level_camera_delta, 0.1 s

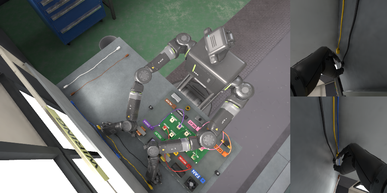R -277 1149 203, -57 61 55, -70 0 -72, 11, tips 15 28 124, 15 65 126, 6 44 74, -10 40 66, -21 39 59. L 68 1150 -128, 57 61 -54, 69 0 73, 11, tips 15 -28 124, 15 -65 126, 6 -43 74, -10 -40 66, -21 -39 60. Base. Camera 1169, -1 94 33, 100 1 0

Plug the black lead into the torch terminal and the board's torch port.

R500508500500500500495t500504500i500495500m500500500r500500500l500500500 L500507499500500500495t500496500i500505500m500500500r500499500l500500499 B500500500
